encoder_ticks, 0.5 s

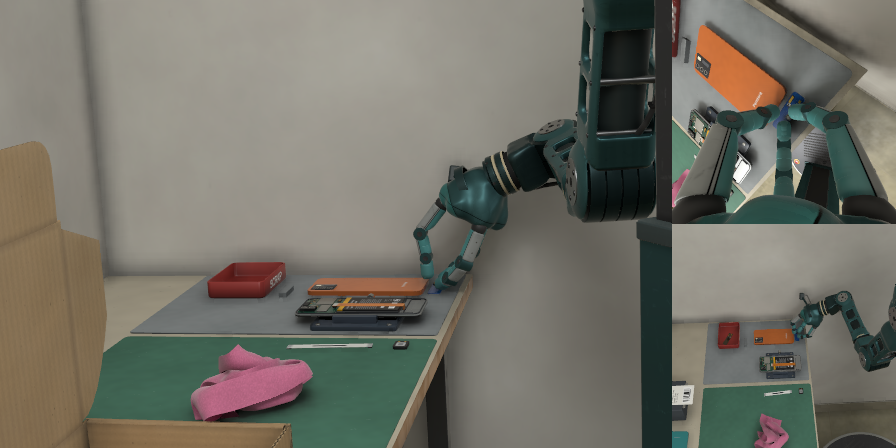R joints 23 12 86 66 -80 103, 522 -5 20, 28 38 -88, -53 -71 -47, 13, tips 0 -15 152, 13 8 152, -13 7 153. Torso joints 734. Base. Camera -823 703 395, 91 -38 -19, -39 -92 -6
2306,2184,3024,2798,1136,3215,13,0,-15,152,13,8,152,-13,7,153,734,0,0,2048

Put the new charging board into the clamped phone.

2306,2184,3023,2798,1137,3215,0,0,-6,152,5,3,153,-4,2,153,734,0,0,2048
